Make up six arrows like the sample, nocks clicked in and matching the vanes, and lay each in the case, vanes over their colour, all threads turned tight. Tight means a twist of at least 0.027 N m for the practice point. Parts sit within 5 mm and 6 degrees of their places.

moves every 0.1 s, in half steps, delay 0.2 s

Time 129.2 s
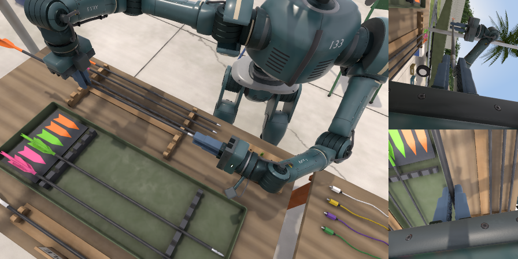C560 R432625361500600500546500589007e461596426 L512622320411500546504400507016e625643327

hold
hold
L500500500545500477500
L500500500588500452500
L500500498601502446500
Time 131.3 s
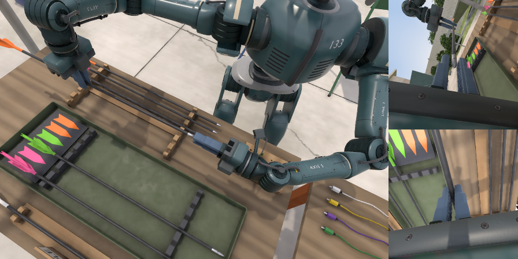C560 R432625361500600500546500589007e461596426 L512622319411500546511597521015e634624313

L500500500603500444500
L500500500603500444500
L502500500603500446500
L502500500603500446500
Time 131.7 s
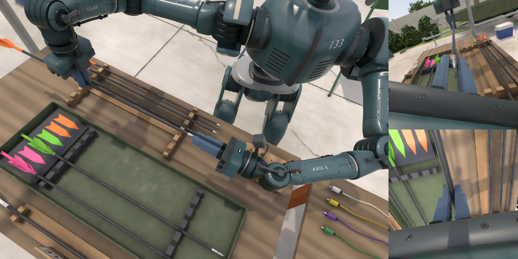C560 R432625361500600500546500589007e461596426 L512622319411500546542542581015e634616311

L500500500601502446500
L498498502601502446500
L500500500601500446500
L500500500603500444500
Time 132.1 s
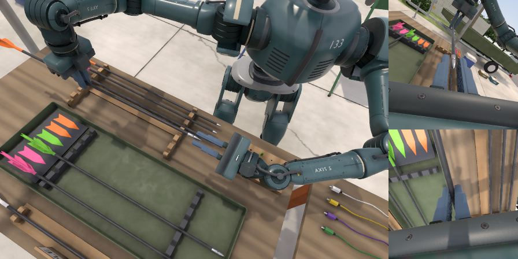C560 R432625361500600500546500589007e461596426 L512622319411500547541455579015e633609309

L500500500603500444500
L500500500603500446500
L500500500596500451485
L500500500558500469500
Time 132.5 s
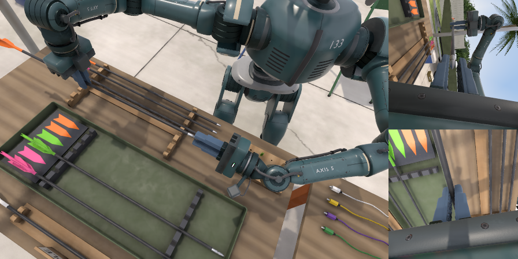C560 R432625361500600500546500589007e461596426 L512622319411500546509402518015e632600308

L500500500519500489500
hold
hold
hold
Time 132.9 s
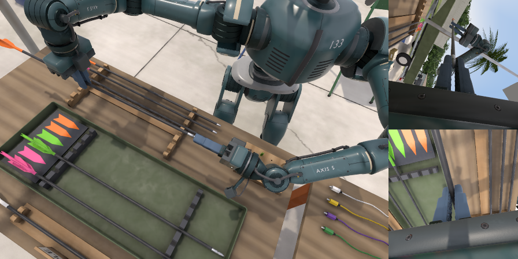C560 R432625361500600500546500589007e461596426 L512622319411500546485405472007e630596309

L500500502455500523500e502508500
L500500502412500548500
L500500500399502554500
L500500500397500554500
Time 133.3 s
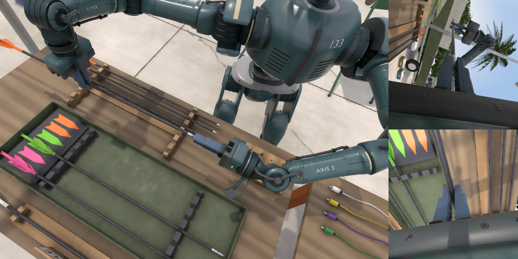C560 R432625361500600500546500589007e461596426 L512622319411500546497400495007e631597309

L500500500397500556500
L500500500397500556500
L500500500397500556500
L500500500397500556500
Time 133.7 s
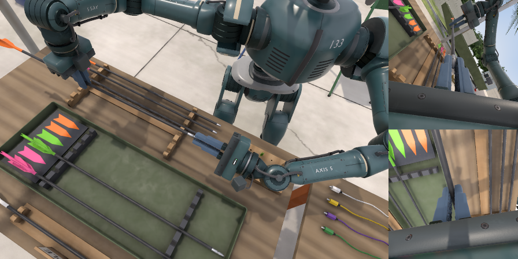C560 R432625361500600500546500589007e461596426 L512622319412500547535433566007e633605309

L500500500397500556500
L500500500397500554500
L500500500397500556500
L500500500399500556500
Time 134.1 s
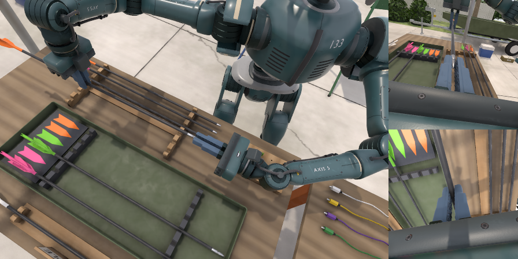C560 R432625361500600500547500588007e461596426 L512622319412500547546517587007e634613310

L500500500397500556500
L500498500397500556500
L498500500399500556500
L498500500399500554500
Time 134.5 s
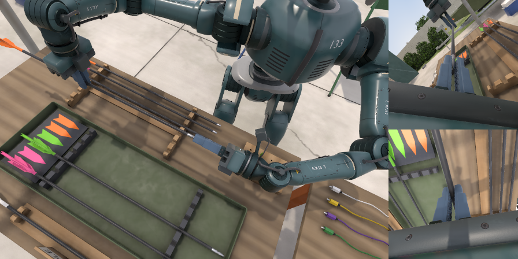C560 R432625361500600500547500588007e461596426 L512622319412500547522588542007e634621312

L500500502399500554500
L500500502397500556500
L500500500397500556500
L498498500397500556500e490524514
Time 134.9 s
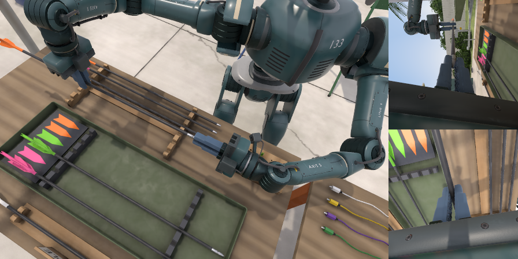C560 R432625361500600500547500588007e461596426 L512622319411501546483592466007e633628315

L498498500399500556500
L500498500399500556500
L500500502397500556500
L500500502397500554500
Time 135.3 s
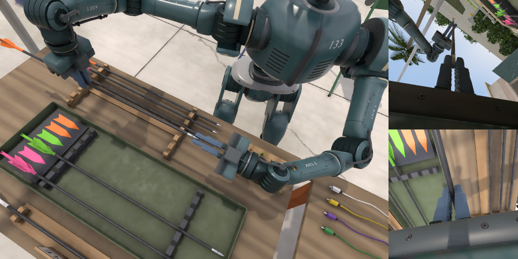C560 R432625361501600500547500588007e461596426 L512622319411500546456528415007e631634318

L498500500399500554500
L498500500397502556500
L498500500397500556500
L500500500397500556500
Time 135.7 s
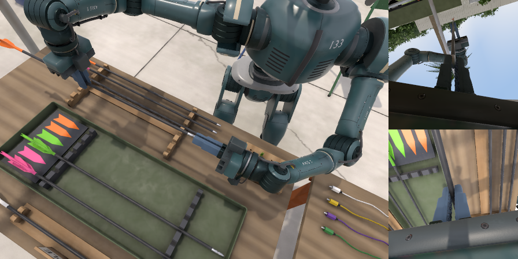C560 R432625361500600500546500589007e461596426 L512622319411500546462442428007e628639322

L500500502397500554500
L498500500405500551510
L498500500440500531508
L500500500479500511500
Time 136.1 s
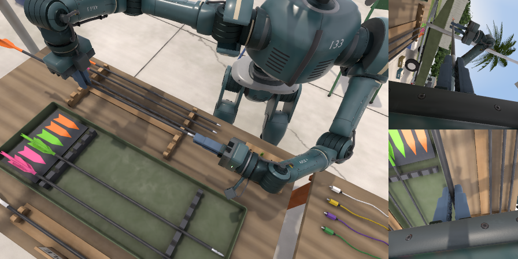C560 R432625361500600500546500589007e461596426 L512622319411500546497400494008e625643326

hold
hold
hold
L500500500545500477500
L500500500588500452500
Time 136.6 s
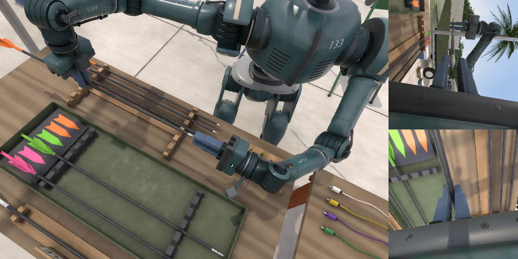C560 R432625361500600500546500589007e461596426 L512622319411500546506401512015e625643327

L500500500603500444500
L500500500603500446500
L500498500603500446500
L500500500603500446500e515478479
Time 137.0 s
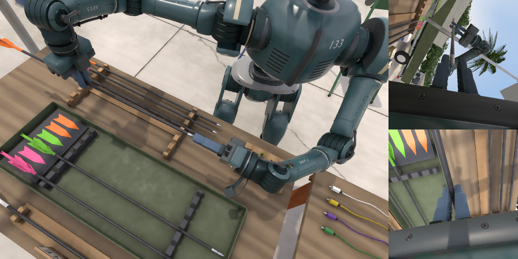C560 R432625361500600500546500589007e461596426 L512622320411500546479411460015e626642325

L502500498603500444500
L502500500603500444500
L500500500603500446500
L500500500603500446500
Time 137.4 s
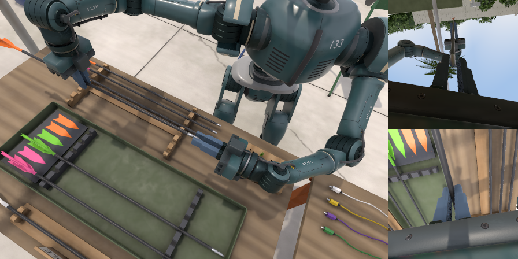C560 R432625361500600500546500589007e461596426 L512622319411500546455480413015e629637321

L500500500603500444500
L500500500603500444500
L500500500603500446500
L500500500605500446500
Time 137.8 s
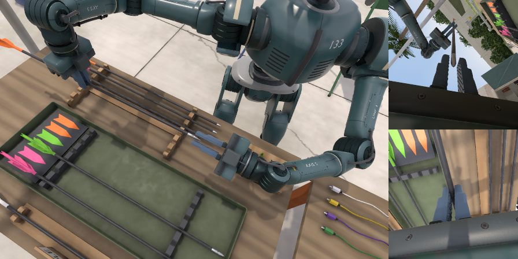C560 R432625361500600500546500589007e461596426 L512622319411500546464564432015e631632317

L500500500603500444500
L502500500601500444500
L500500500601500446500
L500500500603500446500
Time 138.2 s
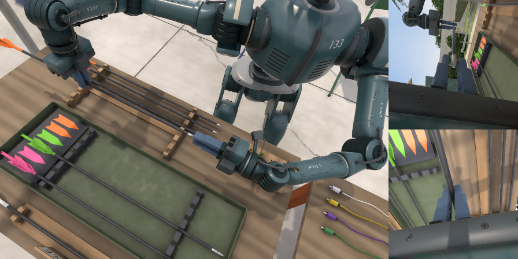C560 R432625361500600500546500589007e461596426 L512622319411500546501600502015e633626314

L500500500603500446500
L500500500603502444500
L500500500601502444500
L500498500603500446500
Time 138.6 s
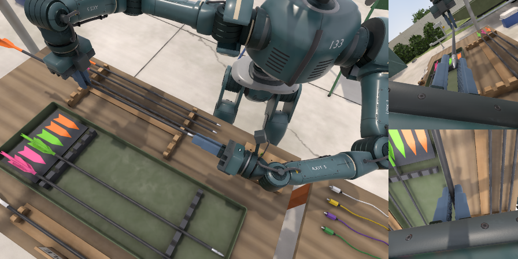C560 R432625361500600500546500589007e461596426 L512622319411500546537561571015e634619311

L500500500603500446500
L500500500603500444500
L500500500601500444500
L500500500603500444500
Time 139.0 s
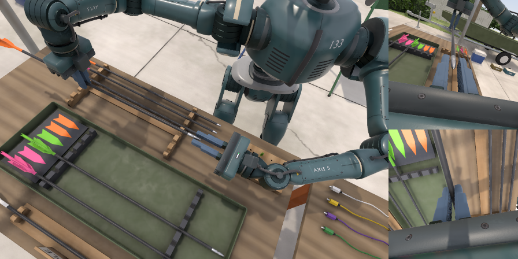C560 R432625361500600500546500589007e461596426 L512622319412500547545475586015e634611309

L500500500603500446500
L500500500603500446500
L500500502603500446500
L500500500595500449485
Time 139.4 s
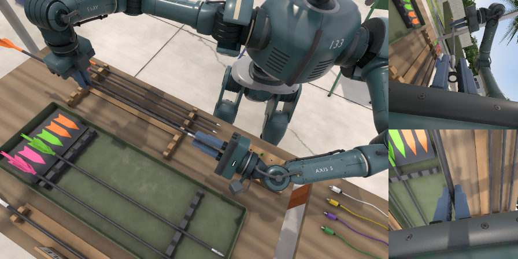C560 R432625361500600500546500589007e461596426 L512622319411500546519409537015e632603309

L500500500558500469500
hold
hold
L500500500500500500500
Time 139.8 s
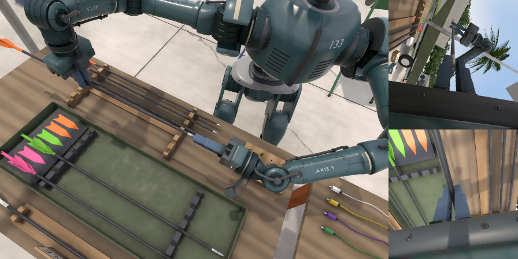C560 R432625361500600500546500589007e461596426 L512622319411500546486405473008e630597309

hold
hold
L500498500455502525500
L500498502412500548500
L500500500399500554500
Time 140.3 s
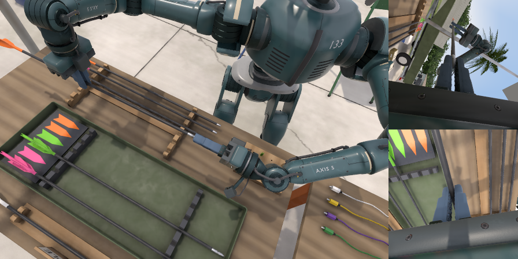C560 R432625361500600500546500589007e461596426 L512622319411500546488404477007e630597309

L500500500397500556500
L500500500397500556500
L500500500397500556500
L500500500397500556500
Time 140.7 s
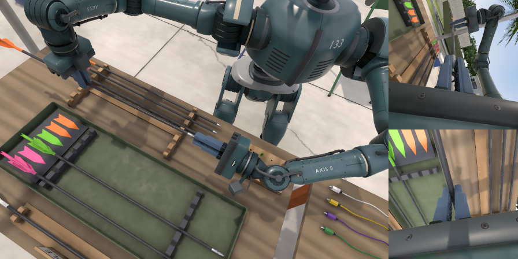C560 R432625361500600500546500589007e461596426 L512622319411500547527418551007e632604309

L500500500399500556500
L500500500397500556500
L500500500397500556500e501528506
L500500500399500554500
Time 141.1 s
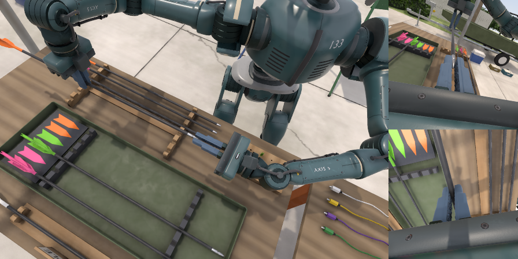C560 R432625361500600500547500588007e461596426 L512622319411500547546495588007e634612310

L500500500399500554500
L500500502397500556500
L500500500397500556500
L498500500399500554500
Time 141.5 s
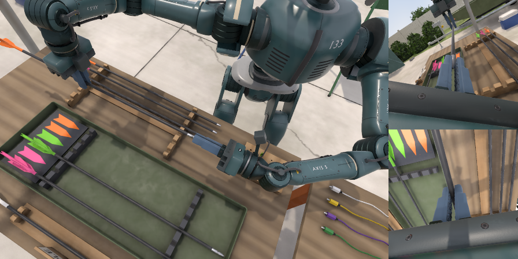C560 R432625361500600500547500588007e461596426 L512622319411500546531575559007e634618311

L498500500397500556500
L500500502397500556500
L500500500397500556500
L498498500399500554500
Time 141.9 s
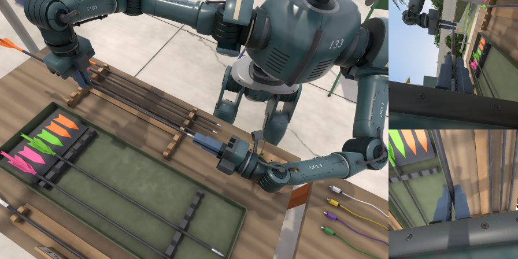C560 R432625361500600500547500588007e461596426 L512622319411500546492599485007e633626314

L498500500399500556500
L500500502397500556500
L500500500397500556500
L498498500397500556500
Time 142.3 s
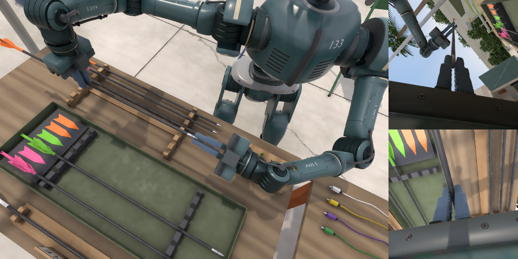C560 R432625361500600500547500588007e461596426 L512622319411500546460549423007e631633318

L498500500397500556500
L500500502397500556500
L500500502397500554500
L498498502397500554500
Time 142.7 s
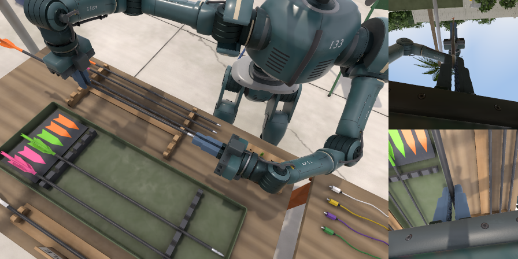C560 R432625361500600500546500589007e461596426 L512622319411500546457462418007e628639322

L498498500397500556500
L498500500397500556500
L500500500405500551510
L500500500440500531508
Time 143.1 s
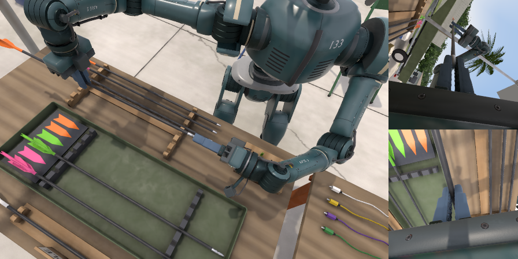C560 R432625361500600500546500589007e461596426 L512622319411500546487404475007e626642326

L498500500479500511500
hold
hold
hold
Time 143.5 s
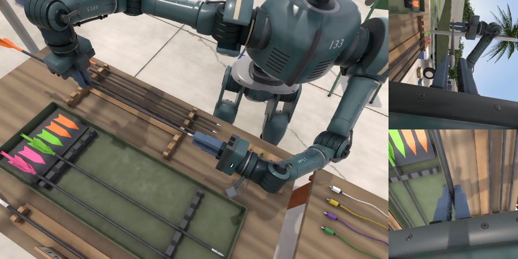C560 R432625361500600500546500589007e461596426 L512622319411500546506401512015e624644327

L502500500545500477500
L502500500588500452500
L500500500601500446500
L500500500603500446500
L500500500603500446500e513480482
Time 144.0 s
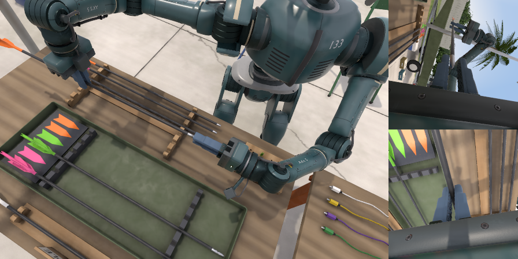C560 R432625361500600500546500589007e461596426 L512622320411500546488403478015e625643326

L500500500603500444500
L500500500603500444500
L500500500605500446500
L500500500603500446500
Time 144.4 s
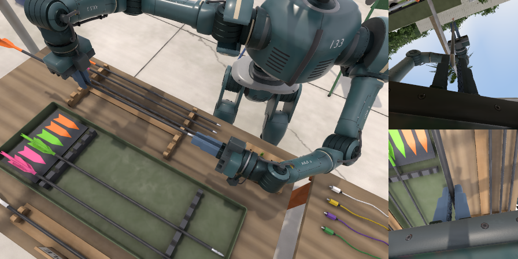C560 R432625361500600500546500589007e461595426 L512622320411500546458458420015e628639322

L502500500603500444500
L502500500603500446500
L500500500603500446500
L500500500603502444500
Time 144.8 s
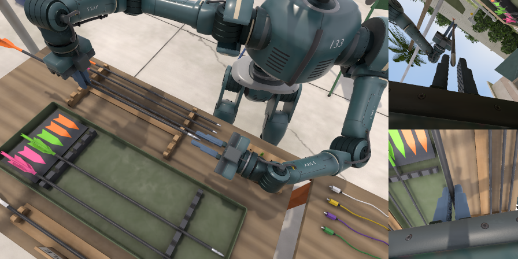C560 R432625361500600500546500589007e461596426 L512622320411500546459545421015e631634319

L500500500603500444500
L500500500603500446500
L500500500603500446500
L500500500603500444500
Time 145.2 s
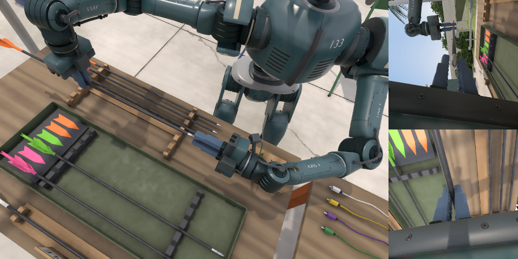C560 R432625361500600500546500589007e461596426 L512622319411500546491598482015e632628315

L500500500601500444500
L500500500601500446500
L500500500603500446500
L500500500603502446500
